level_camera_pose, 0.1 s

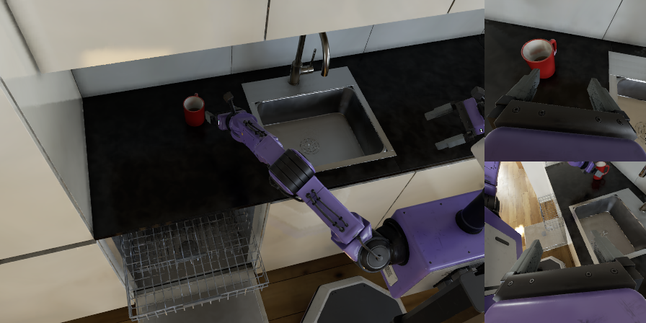R 602 951 756, -81 59 -3, -7 -5 100, 94. L -22 1163 975, -36 57 74, 93 12 35, 94. Camera 2191, 4 83 55, 100 -4 0
R650738439419559497493495600094 L495791494464557574593512535094

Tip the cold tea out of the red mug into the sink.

R651738439 L487791492452552570584504555094
